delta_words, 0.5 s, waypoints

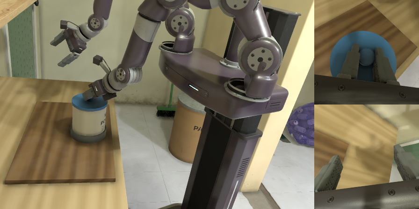R -350 379 1100, -71 70 10, -49 -59 65, 94. L -174 447 901, -61 64 48, 62 0 79, 28. Base. Camera 632, 7 45 89, 99 -15 0

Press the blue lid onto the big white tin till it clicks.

R right 0 L down 10 close 27 B500500500
